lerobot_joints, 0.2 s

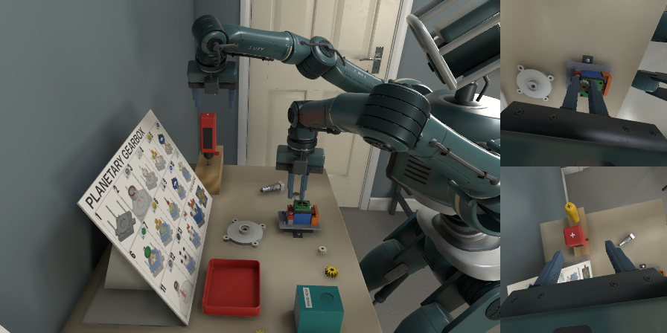R joints 121 -4 -126 29 -71 115 -67, 577 -170 276, -4 -50 -87, -100 7 1, 74. L joints 121 8 -112 101 -61 70 160, 376 -24 88, 0 0 -100, -98 21 0, 18. Torso joints 314. Base. Camera 577 743 576, -9 -88 -47, -100 9 3
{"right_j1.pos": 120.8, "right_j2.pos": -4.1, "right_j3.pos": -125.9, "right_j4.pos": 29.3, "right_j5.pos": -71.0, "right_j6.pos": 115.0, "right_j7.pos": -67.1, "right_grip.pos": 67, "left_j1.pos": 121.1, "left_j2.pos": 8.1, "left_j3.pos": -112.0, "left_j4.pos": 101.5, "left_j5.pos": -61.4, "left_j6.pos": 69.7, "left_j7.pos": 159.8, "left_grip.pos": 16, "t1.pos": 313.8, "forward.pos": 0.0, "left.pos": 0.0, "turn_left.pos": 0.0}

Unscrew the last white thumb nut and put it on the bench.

{"right_j1.pos": 120.7, "right_j2.pos": -4.2, "right_j3.pos": -125.9, "right_j4.pos": 29.2, "right_j5.pos": -71.0, "right_j6.pos": 115.1, "right_j7.pos": -67.2, "right_grip.pos": 67, "left_j1.pos": 121.9, "left_j2.pos": 9.8, "left_j3.pos": -110.8, "left_j4.pos": 102.0, "left_j5.pos": -60.8, "left_j6.pos": 71.4, "left_j7.pos": 156.2, "left_grip.pos": 11, "t1.pos": 313.8, "forward.pos": 0.0, "left.pos": 0.0, "turn_left.pos": 0.0}
